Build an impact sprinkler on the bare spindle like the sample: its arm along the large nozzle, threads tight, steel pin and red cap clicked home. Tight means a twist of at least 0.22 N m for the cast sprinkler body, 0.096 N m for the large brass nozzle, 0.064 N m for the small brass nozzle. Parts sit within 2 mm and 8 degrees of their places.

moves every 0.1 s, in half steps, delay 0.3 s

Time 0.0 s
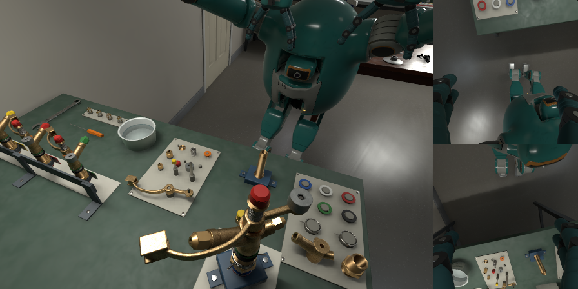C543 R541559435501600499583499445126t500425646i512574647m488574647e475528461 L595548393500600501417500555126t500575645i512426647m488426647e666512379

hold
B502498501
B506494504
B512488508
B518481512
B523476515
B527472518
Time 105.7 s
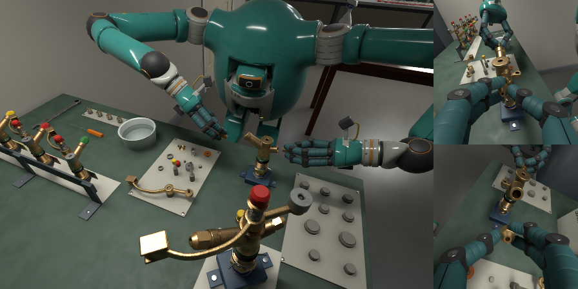C543 R503595366574559467491460409010t500486645i512512646m488514646e408556440 L545597349415534539548521585003t500510645i512491647m488489646e643544373

hold
hold
hold
hold
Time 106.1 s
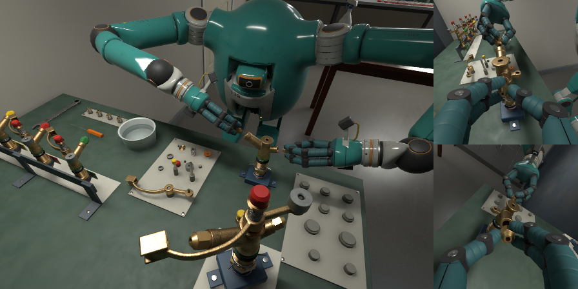C543 R510590364582542462489447416010t500486645i512513646m488514646e408563439 L545597349415534539548521585003t500510645i512491647m488489646e643544373

hold
hold
Lt500493497m500503499
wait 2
R510504496499500499500 L493502504500496506500
R520508494497500497500 L487504507500492508500
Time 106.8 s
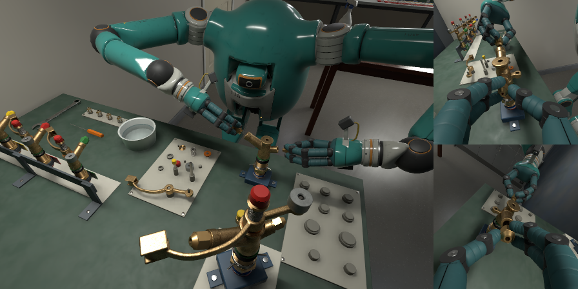C543 R510591364582542462489447416010t500486645i512513646m488514647e408563439 L545597349415534539548521585003t500510645i512491647m488489646e643544373

R517508494 L489506506500494506500
R510504496 L493504504500498503500
R506502497 L494502503
R504502499504502499500 L494502503499502501500
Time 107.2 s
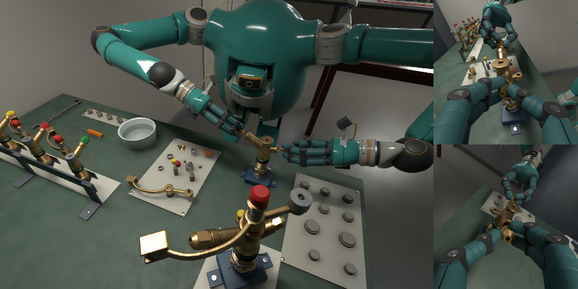C543 R513592363583541462488446417010t500486645i512513646m488514647e409565437 L544598350412531536544523587003t500510645i512491647m488489646e644545374

R503502500520510491500t500507497i500495498 L496502501480508509500
R503502500538520482500t500508496m500493497 L499502499460514517500
R503500500559532472500t500509496i500494497m500492497e501468496 L500502497438524528500t500492496i500505498m500504499
R503500500578540465500t500510496i500493497 L500502497421532537500t500493497m500503499e493506493
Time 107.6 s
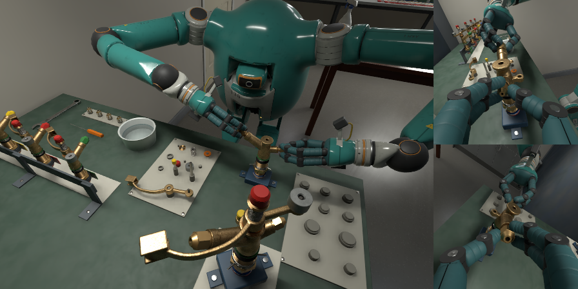C543 R514592363583541462487447416010t500486645i512513646m488514647e410564436 L542598351412530536544523587003t500510645i512492647m488489646e644545373

R503500500583542462500 L500502497412534540500m500504499
R503500500585544460500t500508497i500494498 L499502496411536541500
R503500500586544462500t500509496e511452492 L499502496412536540500t500492496i500506498
R503500500586544462500i500493497 L499500496412534540500t500491495i500507497m500505498
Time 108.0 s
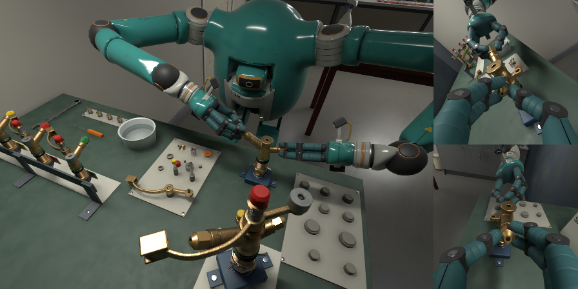C543 R514592363582541461462489408009t500487645i512513646m488514646e410558435 L542599350412529538548565560003t500510645i512492647m488489646e643547372

R503500500585544460500 L499500496411534541500t500490495
R501500501585544460500t500509497 L500500494411536541500
R501500501588542460500 L500498494410536540500
R501498501588542460500 L500498497411534541500
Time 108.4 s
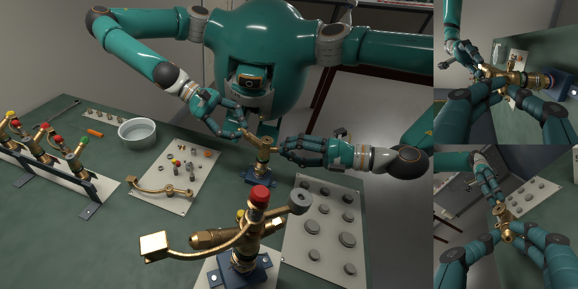C543 R514591362582542460442555440009t500487645i512513646m488514646e412549434 L542599350414530542530595493003t500510645i512492646m488489646e642549371

R503498503585544460500 L500498497411534541500
R503498503585544460500 L500496497411534538500e503500500
R503498503586542462500 L500496497410536540500
R503498503588542460500e513472493 L501496499411536541500t500492497m500507498
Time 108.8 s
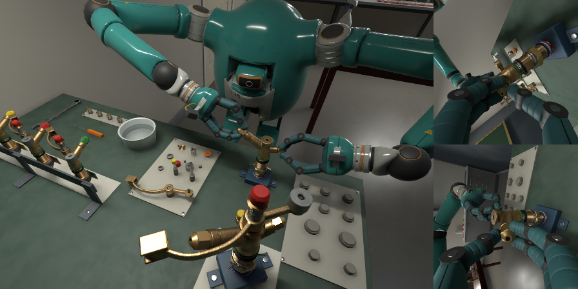C543 R514591362582543461456589506009t500487645i512513646m488514646e413543433 L542599349416533544492572431002t500510645i512492647m488489646e642551370

R504498504585542460500 L501496499412534540500
R504498504585542460500 L501496499411534541500
R504496504585542460500 L503496500411534541500
R506496503586542459500 L501498501410534540500
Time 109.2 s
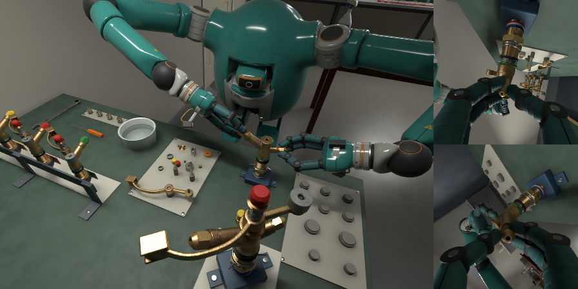C543 R513592361581544462499566575009t500487645i512513646m488514646e416537432 L541598349417537542454500411002t500509645i512492647m488489646e643552371

R506496503585542460500 L501498501410534540500
R506494503585542460500 L503498500411536541500e510498507
R506494503586542459500 L501498501412536540500
R506494503586542459500 L503500503412534540500t500491496m500507497
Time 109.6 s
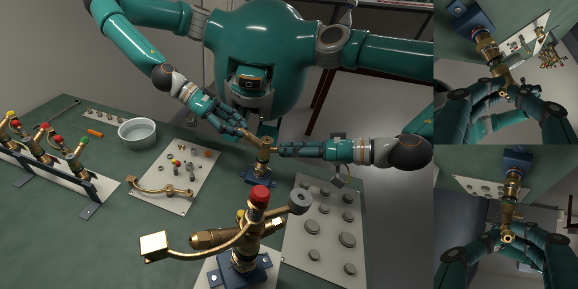C543 R513592361582543462535513593009t500487645i512513646m488513646e417535431 L541598349416539539445441441002t500509645i512492647m488489647e645554373

R507494501585542460500e518472493 L504500501411534541500
R507494501583542459500 L504500501411536541500
R507494501583542459500i500495499m500494498 L504502501411536541500
R506494500583542459500 L503502500411534541500
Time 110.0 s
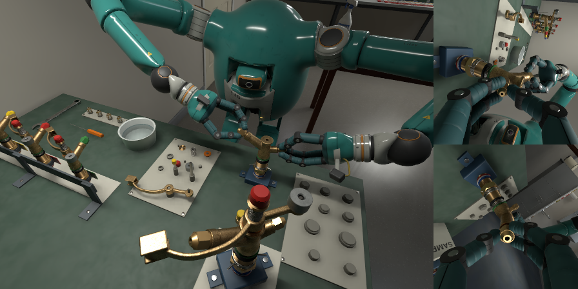C543 R513593362582543463556446563009t500486645i512512646m488513646e419531431 L541597350415538536461408507002t500510645i512492647m488489647e647554375

R506494500586542459500e525468491 L503502500411534541500
R506494500582540460500 L503502500415534540500
R506494500562532469500 L503502500432526531500
R506494500545522477500 L501502499452518523500
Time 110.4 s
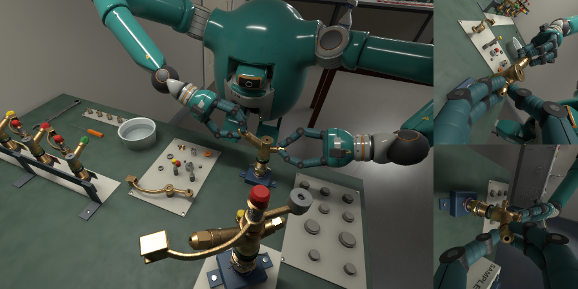C543 R513593362583542463545411498009t500485646i512512646m488512646e423526430 L541597350413535534498429570002t500510645i512492646m488489646e649557376

R506494500537518480500 L501502499463516517500e501528501
R506494500534516483500 L501502499463516517500e506556506
R506494500530514484500 L503502497469512514500e504574510
R501492501517508491500e496502504 L507500496483506509500e504554510
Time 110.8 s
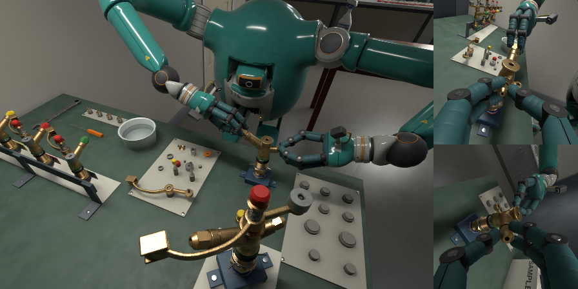C543 R513593362583542462517417446009t500486646i512512646m488513646e426521428 L542598351412532534527475593002t500510645i512492646m488489646e650561377

R499492501504502496500 L507498496e503520506
L507498496e503504503
R501492501t500512495 Le501500501
hold
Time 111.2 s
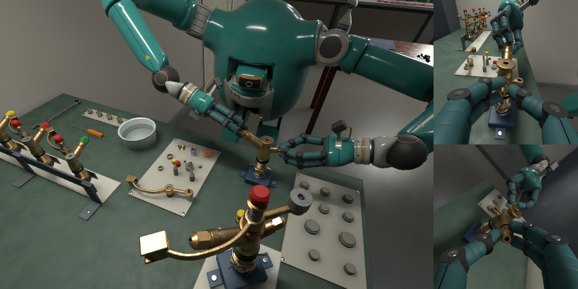C543 R513593363583542462503430429010t500485646i512511646m488513646e427520428 L542598351412531535536498593002t500510645i512492646m488489646e651573378

hold
R503494500499500501500t500507497i500497499m500496499 L503498497500504494500t500493497i500505498m500504499
R503494500500500503500t500502500i500499500m500499500 L500498497500506492500t500498500i500501500m500501500e486510489
R503494500497498503500t500499500i500501500m500501500 L500500497504504493500t500501500i500499500m500499500
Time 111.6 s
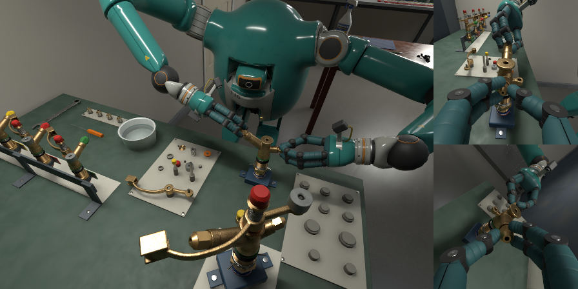C543 R513593363583541462502430429010t500485646i512511646m488513646e426521429 L542598351412531535537498593002t500510645i512492646m488489646e651574379

R504496501493496504500t500499500i500503500m500503500 L500500497508498494500t500502500i500497500m500497500
R504500501484492507500t500499499i500505500m500504500 L499500499517494491500t500503499i500496500m500496500e497510497
R501502499472486514500t500497499i500508500m500506500 L500500500530488487500t500505499i500493500m500494500e497516500
R499504499446474526500t500494499i500509501m500508500 L499500499557478474500t500510499i500489500m500490500
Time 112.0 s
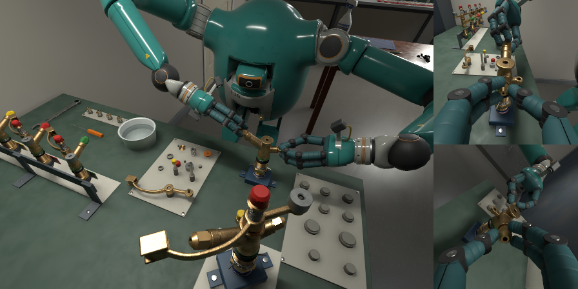C543 R513592362582542462504429430014t500481647i512511646m488514647e427520429 L542598350414534539540496592005t500512646i512491647m488489647e649575377

R499502499422460535500i500508500 L497498500581468465500t500507500i500490500m500494500
R497504500414456541500 L497500500592462459500i500494500
R499500499411456541500t500500499 L499498499593462457500i500498500
R500500500411454541500t500501500i500501500 L500498497593462457500e499462493
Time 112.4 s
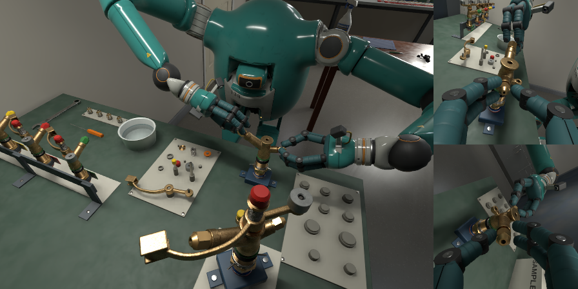C543 R514591362582542462520416450023t500478646i512518646m488519647e425522429 L542597350414534539529470591016t500517645i512485647m488483647e648576377

R499502499411454541500 L497500497593462457500
R499500499408454541500 L499500499593462457500
R500498500408454541500 L500498497593462457500
R501500501411456541500 L500502497593462457500
